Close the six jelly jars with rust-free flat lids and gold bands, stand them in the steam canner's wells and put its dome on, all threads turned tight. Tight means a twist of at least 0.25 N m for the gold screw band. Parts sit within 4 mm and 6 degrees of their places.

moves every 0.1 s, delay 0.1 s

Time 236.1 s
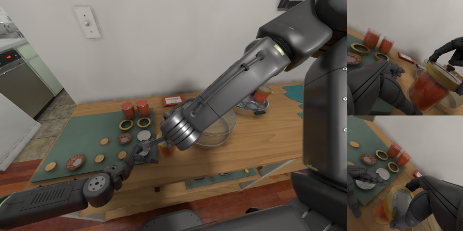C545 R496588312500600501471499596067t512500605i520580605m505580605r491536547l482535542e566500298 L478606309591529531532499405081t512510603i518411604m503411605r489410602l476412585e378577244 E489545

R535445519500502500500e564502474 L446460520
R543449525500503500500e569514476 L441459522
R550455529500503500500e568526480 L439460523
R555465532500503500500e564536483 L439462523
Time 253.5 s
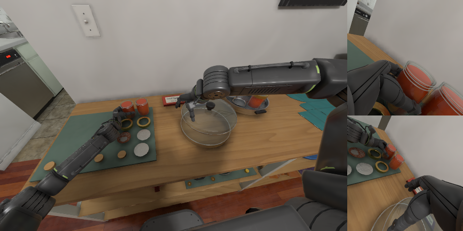C545 R512584339500600500442500582081t512489603i520590604m505590605r491534555l482533550e599529301 L433614376555529578582500442065t513500606i517423605m503422605r489423602l477424591e400601259 E489545

L500495500
L499489499m501511499r501507500
L500477499t501468498e491487505
L500464498e488481506
L502450496501501500500e484475507
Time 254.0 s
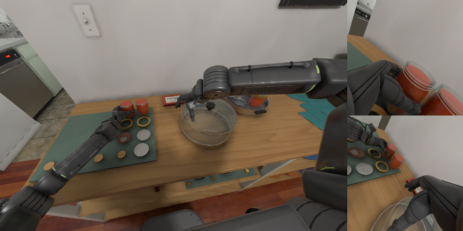C545 R512584339500600500442500582081t512489603i520590604m505590605r491534555l482533550e599529301 L433610376555529578582500442064t512499606i517423605m503422605r489423602l477425591e397598260 E489545

L506442493500503500500e483472507
L513438486500506500500e481470504
L521439477500509500500e481470501
L530445467500512500500e482473496
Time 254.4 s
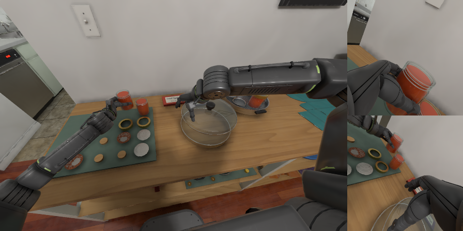C545 R512584339500600500442500582081t512489603i520590604m505590605r491534555l482533550e599529301 L436591373558529576579500439064t512499606i517423605m503422605r489423602l477425591e391588261 E489545

L538453459500515500500e484478494
L545463453501517500500e487482493
L549472449501518500500
L552481447500518500500
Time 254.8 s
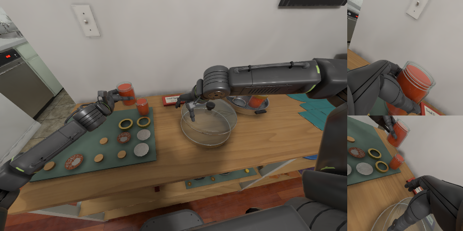C545 R512583339500600500442500582081t512489603i520590604m505590605r491534555l482533550e599529301 L450576359570529565568500427064t512499606i517424605m503422605r489423602l477425591e386582259 E489545

L553487445500519500500
L554494445500519500500t503468498m500510499e499500498
L554500445500519500500e502504500
R496501501500498500500 L554507445500519500500e505509501
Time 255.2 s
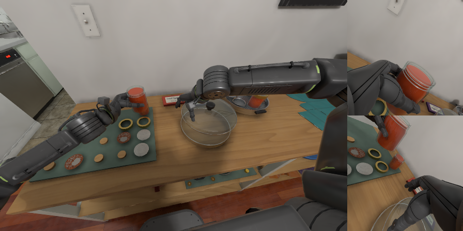C545 R512584339500600500442500582081t512489603i520590604m505590605r491534555l482533550e599529301 L471572338583530547549500413064t512499606i517424605m503422605r489423602l477425591e386582258 E489545

R489503504500496500500 L553514446500519499500e509516501
R479508509500493500500 L550524449500518499500e511523499
R469515514500489501500 L545533454500516499500e513528495
R458524520500483501500 L537543462500514500500e513531489
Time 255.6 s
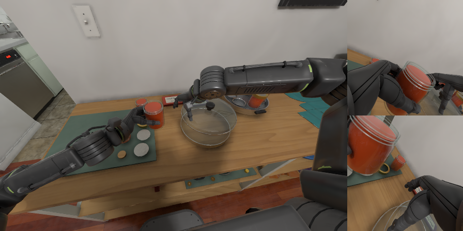C545 R506586342500600500436500577081t512489603i520590604m505590605r491534555l482533550e593529305 L488580320591529529530500405064t512499606i517424605m502422605r489424602l477425591e389589258 E489545

R451533524500479501500 L529549470500512500500e511530483
R448540525501477500500 L519552479500509500500e509527479
R449544524501477501500 L512551487500506500500e507523477
R455543520501479501500 L506545493e505518480
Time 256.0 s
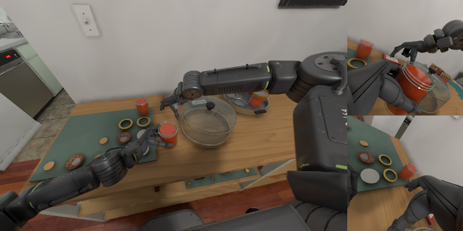C545 R491597350501600499421501561081t512489603i520590604m505590605r491534555l482533550e577536315 L496595313594529519520500402064t512499606i517424605m502422605r489424602l477425591e393599251 E489545

R463539517501482501500 L502538496e505514483
R475530512501487501500 L500527497e503510488
R484521507501492501500 L500518498e502506492
R492512503
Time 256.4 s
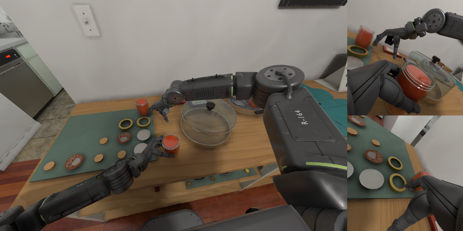C545 R479610356501600499410501543081t512489603i520590604m505590605r491534555l482533550e567545320 L497608311594529517518500402064t512499606i517424605m502422605r489424602l477425591e395603246 E489545

L501503499500500500500
hold
hold
hold
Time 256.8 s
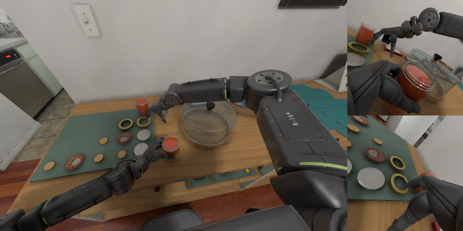C545 R478612356500600500409500542081t512489603i520590604m505590605r491534555l482533550e565546320 L497609311594529517518500402064t512499606i517424605m502422605r489424602l477425591e395604245 E489545

B497503500
B490513500
B481526500
B475535500
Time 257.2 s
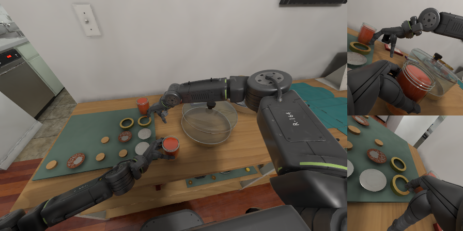C545 R477612355500600499409500542081t512489603i520590604m505590605r491534555l482533550e564545319 L497610311594530517518500402064t512499606i517424605m502422605r489424602l477425591e393604244 E489545

B473537500
B476532500
B484521500
hold
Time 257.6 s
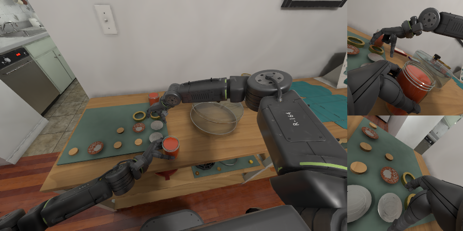C544 R479612357501600500409500542081t512489603i520590604m505590605r491534555l482533550e567546322 L498609312594529518518500402064t512499606i517424605m502422605r489424602l477425591e396604247 E489545

hold
hold
hold
hold
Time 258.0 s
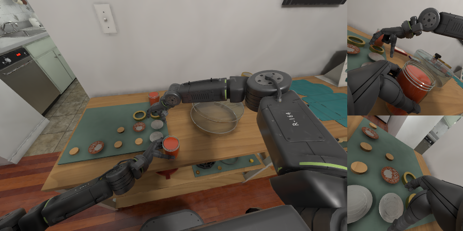C545 R478612356500600500409500542081t512489603i520590604m505590605r491534555l482533550e565546320 L497609311594529517518500402064t512499606i517424605m502422605r489424602l477425591e394604245 E489545

R499498497
hold
hold
hold
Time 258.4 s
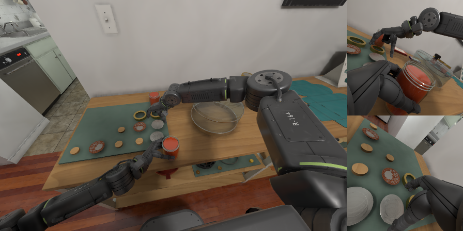C545 R478612356500600500409500542081t512489603i520590604m505590605r491534555l482533550e565546320 L497609311594529517518500402064t512499606i517424605m502422605r489424602l477425591e395604245 E489545

hold
L500502498
L500507499
L499512499
L499516499
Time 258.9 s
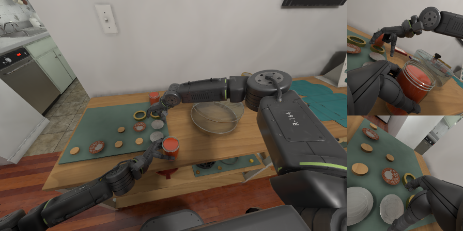C545 R478612356500600500409500542081t512489603i520590604m505590605r491534555l482533550e565546320 L497611311594529517518500402064t512499606i517424605m502422605r489424602l477425591e395605244 E489545

L499515498
L500512498
L500507498t501468498i501520499m501510500r500507500
hold
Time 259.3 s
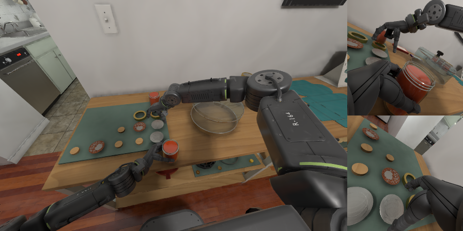C545 R478612356500600500409500542081t512489603i520590604m505590605r491534555l482533550e565546320 L497616311594529517518500402064t512499606i517424605m502422605r489424602l477425591e396607242 E489545

hold
hold
hold
Ri498499500m500494500
Ri496499500m499475496
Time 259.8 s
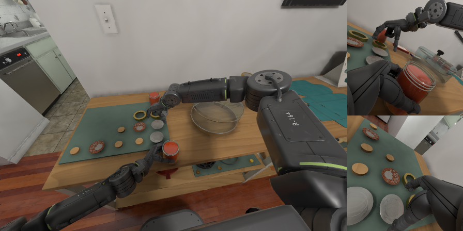C545 R478612356500600500409500542081t512489603i520589604m505589605r491534555l482533550e565546320 L497617311594529517518500402064t512500606i518424605m503422605r489424602l477425591e396607242 E489545

Ri494500500m499454479
Ri494500500m500455465
Ri496500500m500472463
Rm501490476
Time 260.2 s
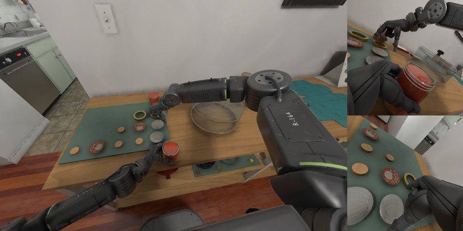C545 R478612356500600500409500542062t512489603i513589604m505539574r491534555l482533550e565546320 L497617311594529517518500402064t512500606i518424605m503422605r489424602l477425591e396607242 E489545

hold
Rm500499496
R500500499t500503501i500497501m500500498
R500505499t500505502i500495502
R500511499t500516504i500484504m500500498r500500498l501501498
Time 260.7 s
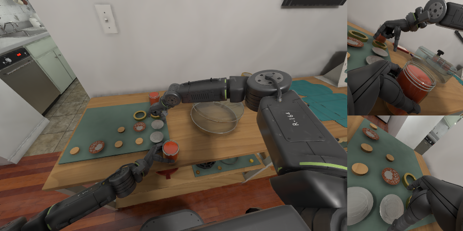C545 R478612356500600500409500542059t513490604i513588604m505537563r491534555l482533550e565546320 L497617311594529517518500402064t512500606i518424605m503422605r489424602l477425591e396607242 E489545

R500519500t500502501i500497501m501500500r501500500l501500500
R500524500t500498499i500503499m500500501r500500501
R500522500m500500501r500500501
R500516499t500496499
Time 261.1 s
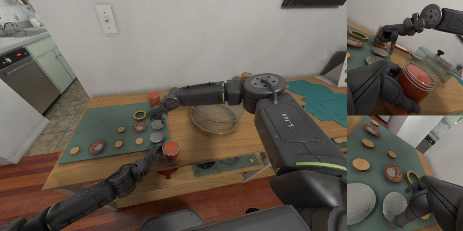C545 R478619357500600500409500542052t513495605i513582606m505537563r492534556l482533550e564550321 L497617311594529517518500402064t512500606i518424605m503422605r489424602l477425591e396607242 E489545

R500508499
hold
hold
hold
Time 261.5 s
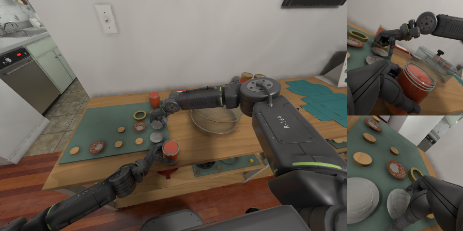C545 R478622357500600500409500542055t512492604i513584605m505537563r492534556l482533550e564552321 L497617311594529517518500402064t512500606i518424605m503422605r489424602l477425591e396607242 E489545

Rt500504500i500499500
Rt500506500i500497500 Lt502468498i499519499
Ri500497500
Rt500505500i500500499
Rt500506500i500502498
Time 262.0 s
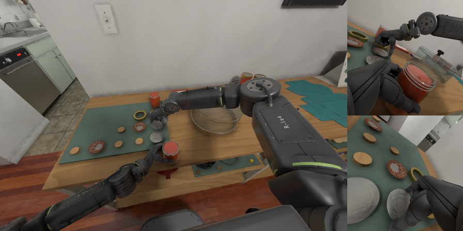C545 R478622356500600500409500542047t513498604i513578607m505537563r492534556l482533550e564552321 L497617311594529517518500402064t512500606i518424605m503422605r489424602l477425591e396607242 E489545

Rt500505501i500504499m500500499
Rt500506501i500499500m500500497r500500498l500500498
Rt500503501i500497501
Rt500506500i500494501m500500497r500500497
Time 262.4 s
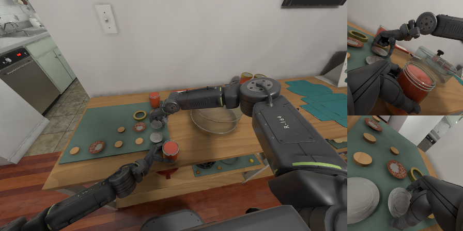C545 R478622357500600500409500542044t513502605i513581606m505537561r492534555l482533549e564552321 L497617311594529517518500402064t513500606i518424605m503422605r489424602l477425591e396607242 E489545

Rm500500497l500500498
Ri500497500r500500498
Rm500500497r500500498l500500498
Ri500496500r500500498l500501498
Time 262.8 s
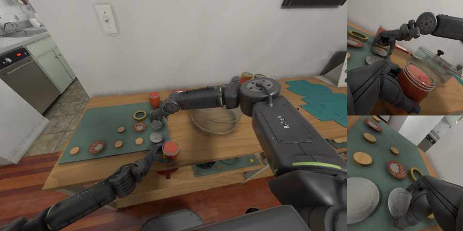C545 R478622357500600500409500542043t513504605i513581606m505537557r492534552l482533547e564552321 L497617311594529517518500402064t513500606i518424605m503422605r489424602l477425591e396607242 E489545

R501497498i500495501
R501494498
R502487494t500505500r500501499
R504479489e507484498
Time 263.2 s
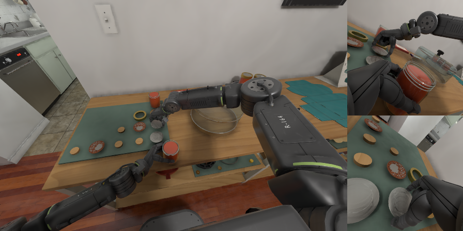C545 R478621356500600500409500542043t513504605i513581606m505537556r492534550l482534545e564551321 L497617311594529517518500402064t513500606i518424605m503422605r489424602l477425591e396607242 E489545

R508470480
R513463470
R517460460500499500500
R521460451
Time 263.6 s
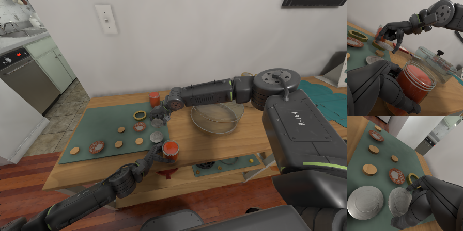C545 R482609347500600500409500542042t512504605i513580606m505537556r492535550l482534545e572542318 L497617311594529517518500402064t513500606i518424605m503422605r489424602l477425591e396607241 E489545

R524463443e535476483
R526469438e535478481
R527477438499499499500e533484481
R525487441e530491483
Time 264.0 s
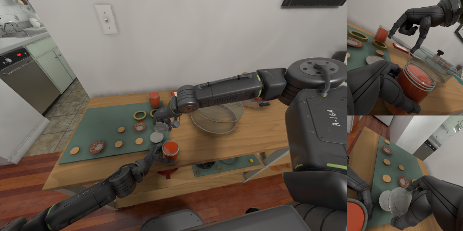C545 R490598328500600501409499541042t512504605i513580606m505537556r492535550l482534545e584535312 L497617311594529517518500402064t513500606i518424605m503422605r489424602l477425591e396607242 E489545

R522496449499499499500e523498487
R517503459499499500500e517503491
R512507470499499500500
R508509481
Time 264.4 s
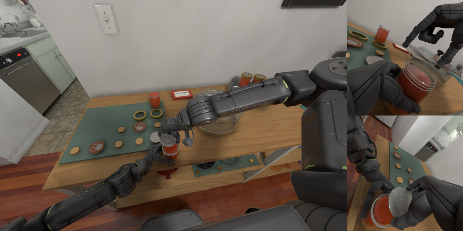C545 R497598313499600501409499541042t512504605i513580606m505537556r492535550l482534545e591535309 L497617311594529517518500402064t513500606i518424605m503422606r489424602l477425591e396607242 E489545

R504508489
hold
hold
hold
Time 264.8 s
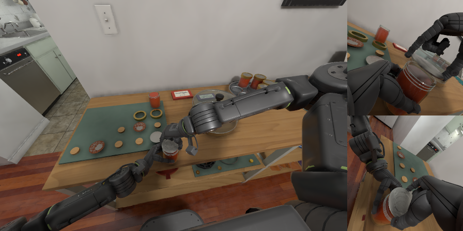C545 R498600311500600500408500540042t512504605i513580606m505537556r492535550l482534545e592536309 L497617311594529517518500402064t513500606i518424605m503422606r489424602l477425591e396607242 E489545

hold
R500501500
R500503500 Lt502469498r501507501
R500507500
R500509499
R500508499
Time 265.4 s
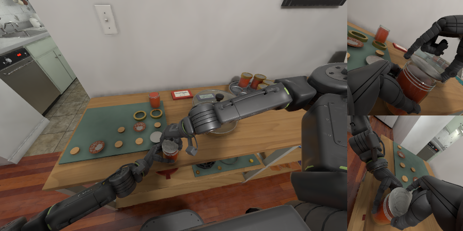C545 R498602311500600500408500540042t512504605i513580606m505537556r492535550l482534545e592538309 L497617311594529517518500402064t513500606i518424605m503423606r489424602l477425591e396607242 E489545

R500505499 Lr501506500
hold
hold
hold
